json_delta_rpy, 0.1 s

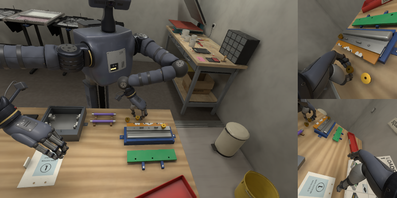R 330 -462 196, 0 0 -100, 80 60 0, 96, tips 15 -12 123, 21 106 124, 4 106 125, -13 107 122, -28 104 102. L 321 -7 27, 0 0 -100, -92 -38 0, 27, tips 14 -26 124, 24 -69 125, 6 -67 124, -11 -43 56, -22 -42 51. Base. Camera 733 -495 670, -46 64 -61, 74 66 13

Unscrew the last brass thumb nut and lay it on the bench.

{"left": {"position": {"x": 3.0, "y": 0.4, "z": 18.4}, "rotation": {"roll": 0.1, "pitch": 0.0, "yaw": -3.6}, "grip": 0.36, "thumb": {"thumb_x": 1.0, "thumb_y": 0.2, "thumb_z": 0.0}, "middle": {"middle_x": 0.0, "middle_y": -1.3, "middle_z": 0.0}, "ring": {"ring_x": 0.0, "ring_y": -1.0, "ring_z": 0.0}, "little": {"little_x": -1.0, "little_y": -1.0, "little_z": 1.0}}}
